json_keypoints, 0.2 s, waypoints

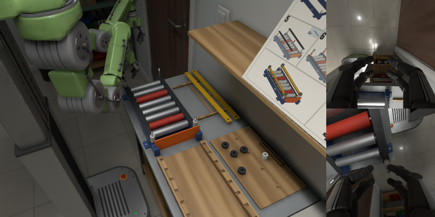R 306 223 130, 6 22 -97, -97 24 0, 31, tips 18 -23 146, 18 24 147, -18 23 147, -18 -23 146. L 433 493 150, 0 0 -100, 100 -1 0, 31, tips 18 23 147, 18 -23 147, -18 -23 147, -18 23 147. Base. Camera 118 -758 799, 25 69 -68, 92 -39 -5
{"right": {"points": [299.6, 197.0, 246.8, 331.1, 217.2, 130.0, 281.6, 229.4, 129.8], "thumb": [17.9, -23.3, 146.5], "index": [18.4, 23.6, 146.9], "middle": [-18.4, 23.1, 146.5], "ring": [-18.4, -23.0, 146.3]}, "left": {"points": [433.5, 493.3, 270.3, 458.6, 493.2, 150.3, 407.9, 493.5, 150.4], "thumb": [18.4, 23.2, 146.7], "index": [18.4, -23.5, 146.8], "middle": [-18.4, -23.0, 146.9], "ring": [-18.4, 23.3, 146.8]}, "base": [0.0, 0.0, 0.000]}

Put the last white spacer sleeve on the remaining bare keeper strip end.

{"right": {"points": [323.8, 152.6, 243.2, 357.3, 169.2, 126.3, 309.2, 186.6, 126.2], "thumb": [17.9, -23.9, 146.5], "index": [18.4, 23.7, 146.8], "middle": [-18.4, 22.8, 147.0], "ring": [-18.4, -22.3, 146.8]}, "left": {"points": [433.7, 492.5, 270.6, 458.7, 492.7, 150.5, 408.0, 493.0, 150.6], "thumb": [18.4, 23.5, 146.7], "index": [18.4, -22.9, 146.7], "middle": [-18.4, -23.1, 146.8], "ring": [-18.4, 23.4, 146.7]}}
